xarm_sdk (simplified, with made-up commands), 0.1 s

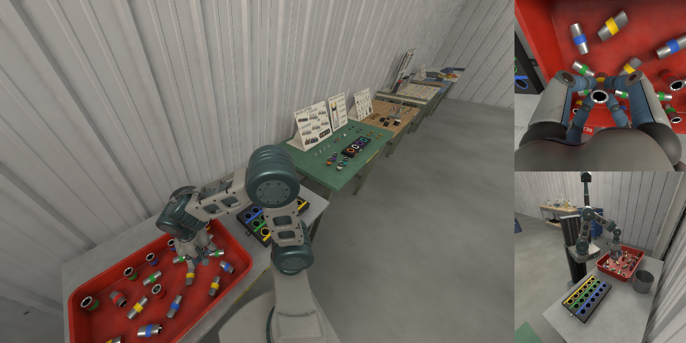R 385 201 931, 12 -7 -99, 45 90 -1, 24, tips 0 -21 156, 22 0 157, 0 22 156, -22 0 157. Base. Camera 19 130 1561, 72 -31 -63, -39 -92 0
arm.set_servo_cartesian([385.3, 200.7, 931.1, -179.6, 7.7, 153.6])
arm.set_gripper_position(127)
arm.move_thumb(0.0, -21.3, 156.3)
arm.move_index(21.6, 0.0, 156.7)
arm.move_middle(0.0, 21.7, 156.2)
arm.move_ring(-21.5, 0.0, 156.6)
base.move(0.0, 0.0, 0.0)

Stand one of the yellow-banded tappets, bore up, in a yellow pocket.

arm.set_servo_cartesian([387.7, 183.4, 939.1, -179.6, 7.7, 153.6])
arm.set_gripper_position(49)
arm.move_thumb(0.0, -9.9, 151.0)
arm.move_index(2.2, 0.0, 147.3)
arm.move_middle(0.0, 3.4, 146.8)
arm.move_ring(-2.4, 0.0, 147.2)
base.move(0.2, 0.0, 0.0)
